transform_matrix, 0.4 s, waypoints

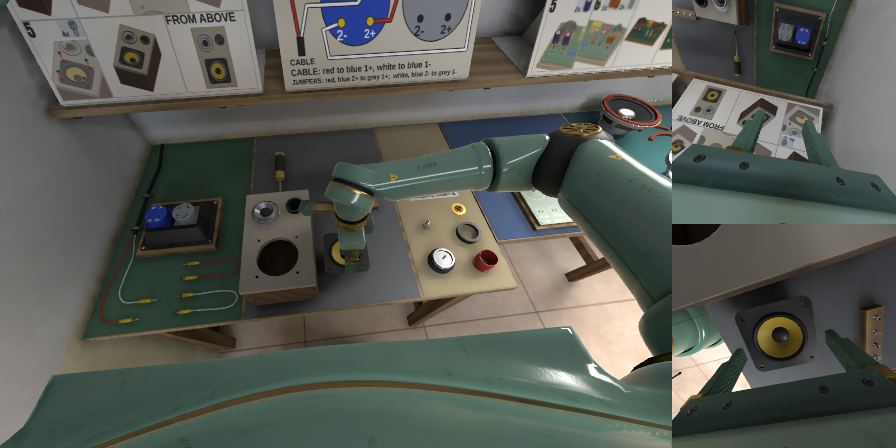R 374 -54 77, 0 0 -100, 100 -3 0, 110. L 578 422 473, 23 -11 -97, 3 99 -11, 53. Base. Head -5 59. Camera 126 -6 597, 51 -4 -86, -9 -100 0
right matrix: 0.025 1.000 0.004 0.374 1.000 -0.025 0.000 -0.054 0.000 0.004 -1.000 0.077; gripper: 0.110
left matrix: -0.972 0.026 0.234 0.578 0.000 0.994 -0.109 0.422 -0.236 -0.105 -0.966 0.473; gripper: 0.053
base: 0.000 0.000 0.000
head: -0.085 1.036

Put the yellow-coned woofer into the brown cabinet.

right matrix: 0.017 1.000 0.002 0.370 1.000 -0.017 -0.009 -0.049 -0.009 0.003 -1.000 0.069
